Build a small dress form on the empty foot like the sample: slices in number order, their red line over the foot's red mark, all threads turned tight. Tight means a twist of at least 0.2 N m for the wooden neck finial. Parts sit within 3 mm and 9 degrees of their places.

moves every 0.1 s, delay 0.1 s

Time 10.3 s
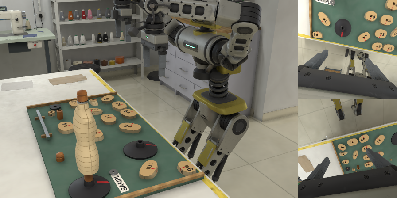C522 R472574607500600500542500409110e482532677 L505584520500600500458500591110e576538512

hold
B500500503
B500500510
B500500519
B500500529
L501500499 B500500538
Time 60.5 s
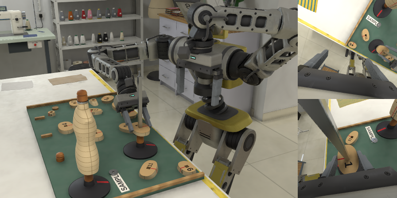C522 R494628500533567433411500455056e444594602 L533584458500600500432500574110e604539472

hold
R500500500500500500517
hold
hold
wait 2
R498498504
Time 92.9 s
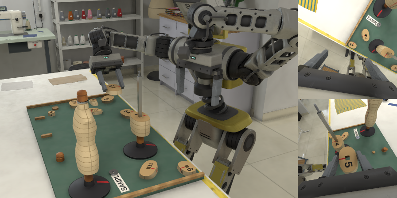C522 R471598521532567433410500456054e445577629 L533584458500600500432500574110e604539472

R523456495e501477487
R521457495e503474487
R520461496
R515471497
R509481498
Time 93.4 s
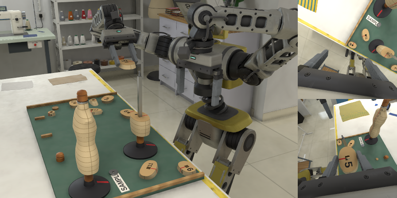C522 R483575519532567433410500456054e446565621 L534584458500600500432500574110e604539472

R504490499
hold
hold
hold
R504501492
R509501482
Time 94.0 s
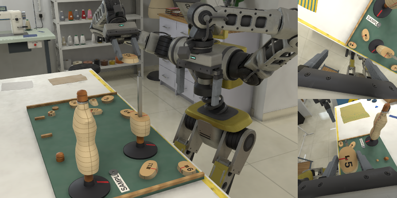C522 R485572519533567433410500456054e447562619 L533584458500600500432500574110e604539472

R514502470
R516502464
R515503468
R512505475
R507509486
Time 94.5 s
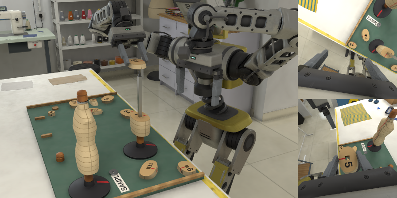C522 R492573504533567434410500456054e448558604 L534584458500600500432500574110e604539472

R503513494
R501519499
R500526500e497508503
R499535500e496511504
R499543500e494516504
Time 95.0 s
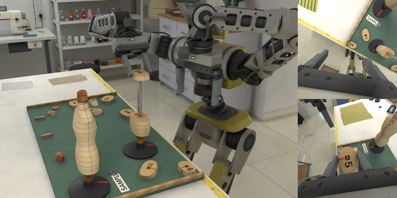C522 R494582500533567433410500456054e448561601 L533584458500600500432500574110e604539472

R500547500e494519502
R500548500e495519501
R500546500e496518500
R500541500e497516499
R500528501
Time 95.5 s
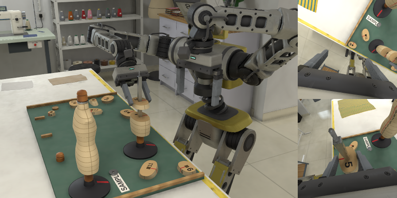C522 R494607500533567433410500456054e445570602 L533584458500600500432500574110e604539472

R500514501
R500505500
hold
hold
R500500500500500500517
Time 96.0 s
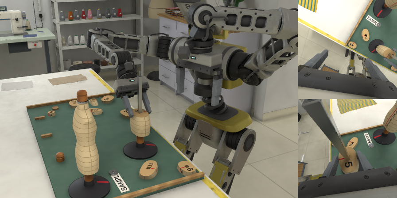C522 R494615500533567433410500456054e445574601 L533584459500600500432500574110e604539472

hold
hold
hold
R499500501
R498498504
R496495510
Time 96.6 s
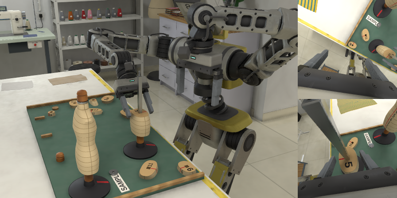C522 R494615500533567433410500456071e445574602 L533584458500600500432500574110e604539472

R491491518
R487489526500499500500
R485490534500498500500
R484491539500497500500
R482495544501495500500
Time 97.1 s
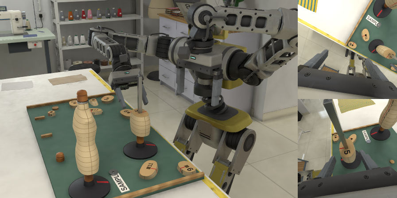C522 R489611509533567433411500455071e444575615 L533584458500600500432500574110e604539472

R481499547501493500500
R481503549500492500500
R482506550500491500500
R482507550500491500500
R482508549501492500500
